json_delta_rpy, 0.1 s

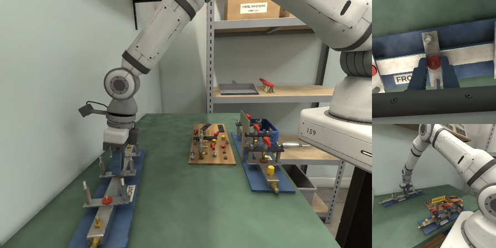R 711 -117 54, 18 -4 -98, -21 -98 0, 21. Base. Camera 643 373 320, -23 -92 -31, -97 25 -3

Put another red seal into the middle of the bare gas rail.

{"arm": {"position": {"x": 0.0, "y": 0.0, "z": -1.5}, "grip": 0.00}}
